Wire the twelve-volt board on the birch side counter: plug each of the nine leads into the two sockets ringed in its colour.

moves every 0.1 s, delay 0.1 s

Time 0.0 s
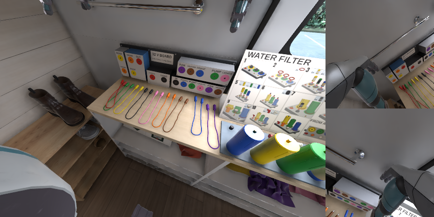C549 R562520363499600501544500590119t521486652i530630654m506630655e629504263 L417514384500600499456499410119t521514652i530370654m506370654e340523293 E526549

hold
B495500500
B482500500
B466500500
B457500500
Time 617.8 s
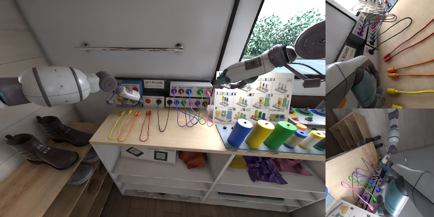C535 R571550361506577564400500509014t524534633i526582636m509554593e667527245 L452606403484590540404496472013t524466634i526418635m508446593e362534293 E500535

L506502509503518499500
L506502508503517499500
L506502507502515499500
L505502506502512499500
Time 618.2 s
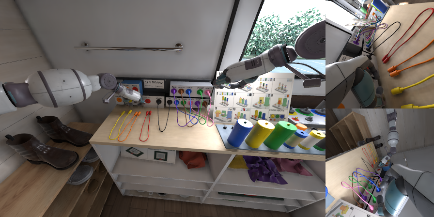C535 R571550361506577564400500509014t524534633i526582636m509554593e667527245 L455606406496589546400498495013t524466634i526418635m508446593e364540295 E500535

L504501505502509499500
L502501504502507499500
L502501503501507499500
L502501503501506499500
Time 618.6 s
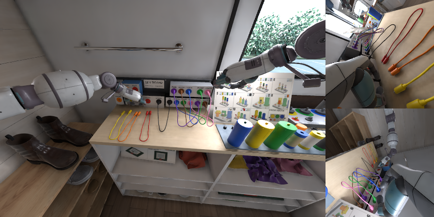C535 R571550361506577564400500509014t524534633i526582636m509554593e667527245 L457606408502588548400499506013t524466634i526418635m508446593e365543296 E500535

hold
L501500501500501500500
L500500500
hold
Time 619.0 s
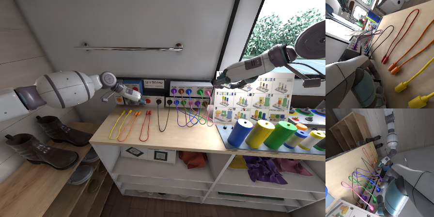C535 R571550361506577564400500509014t524534633i526582636m509554593e667527245 L457607409505588548401500510013t524466634i526418635m508446593e366546297 E500535

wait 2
L501505499500503500500
L502509498500506500500e503505502
L503515498500508500500e505508504
L503515498500508500500
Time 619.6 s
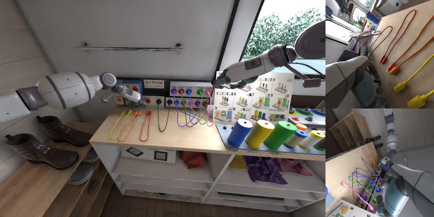C535 R571550361506577564400500509014t524534633i526582636m509554593e667527245 L458609408507588547401500514013t524466634i526418635m508446593e367547298 E500535

L502516495
L499510492500502500500
L497505487500501500500
L496501483
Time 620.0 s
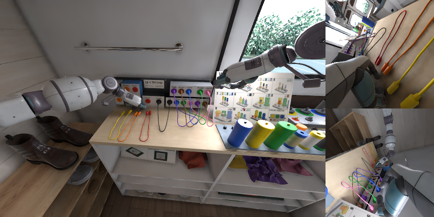C535 R571550361506577564400500509014t524534633i526582636m509554593e667527245 L459614406511588547402500522013t524466634i526418635m508446593e367550297 E500535

L496501481
L496501482e487496487
L496501482e488495488
L496501481i499500500e488496488
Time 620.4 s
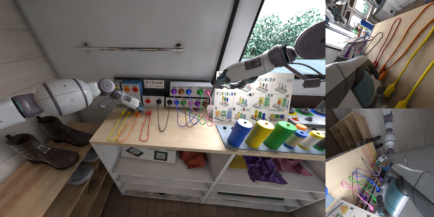C535 R571550361506577564400500509014t524534633i526582636m509554593e667527245 L457614399511588547402500522013t524466634i526418635m508446593e363550293 E500535

L496501481t500500499
L496501481
L496501482i499499500
L496501483t500501500
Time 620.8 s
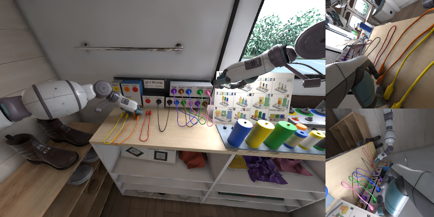C535 R571550361506577564400500509014t524534633i526582636m509554593e667527245 L455614392510588547402500522013t524465633i526418635m508446593e358548288 E500535

L498501489
hold
L501501504
L501501508
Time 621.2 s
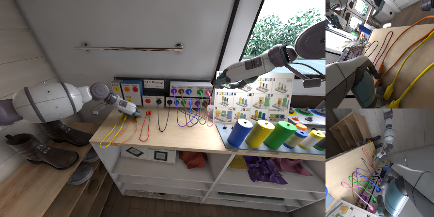C535 R571550361506577564400500509014t524534633i526582636m509554593e667527245 L455614387511588547402500522014t524466633i526417635m508446593e355549285 E500535

L501500507
hold
Lt500499500i499500501
hold
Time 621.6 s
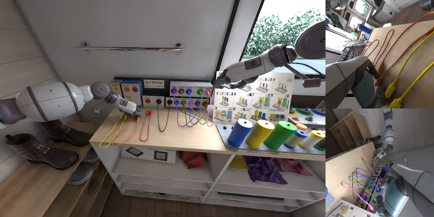C535 R571550361506577564400500509014t524534633i526582636m509554593e667527245 L455614389511588546402500522014t524466633i526417635m508446593e356549286 E500535

hold
L500501501
hold
L500501500499500500500
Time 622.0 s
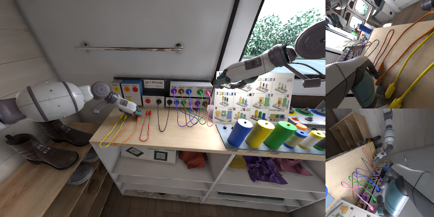C535 R571550361506577564400500509014t524534633i526582636m509554593e667527245 L455614389511588547402500522014t524466633i526418635m508446593e356549286 E500535

L501502500497500501500e504495505
L501503500493500502500
L502504499489500503500
L502506498486500503500
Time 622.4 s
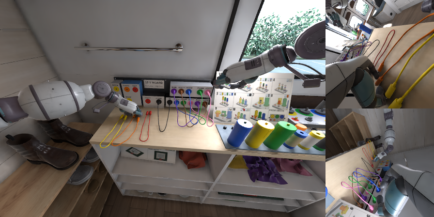C535 R571550361506577564400501509014t524534633i526582636m509554593e667527245 L455615389510590543402500522013t524466633i526418635m508446593e358548288 E500535

L502507498485500503500
L501508498486500503500i499499501
L501508498489500503500
L500508498492500503500i499497502
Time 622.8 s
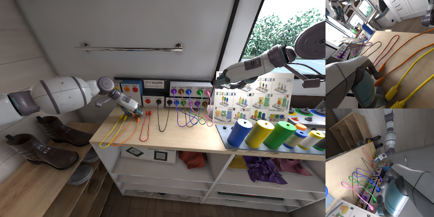C535 R571550361506577564400501509014t524534633i526582636m509554593e667527245 L456615388506597523402501522012t524465633i526420634m508446593e364547295 E500535

L500508498495500502500t501501501e506497506
L500508498497500501500i499496503
hold
Lt501497501i500501503
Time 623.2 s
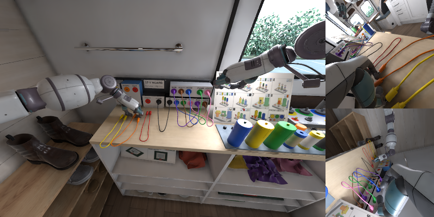C535 R571550361506577564400500509014t524534633i526582636m509554593e667527245 L456616387505598517402501521012t523465633i526420634m508446593e366546297 E500535

Lt501496501i500503502
hold
Lt500497500i500504501
hold
